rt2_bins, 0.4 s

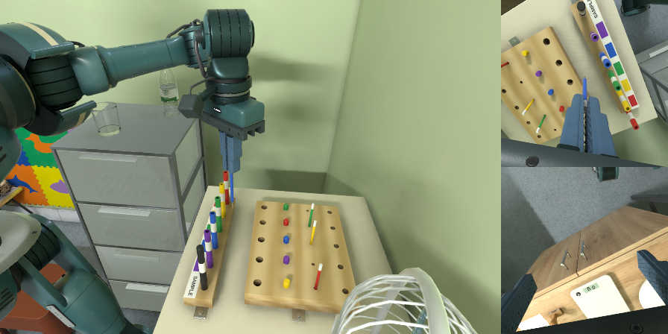R 306 -295 312, 0 0 -100, 0 100 0, 110. L 380 277 214, 1 0 -100, -92 40 -1, 4. Base. Camera 568 -106 483, -31 78 -54, 93 38 2

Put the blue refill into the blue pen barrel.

0 128 128 128 128 128 128 0 101 124 120 128 128 128 255 128 128 128
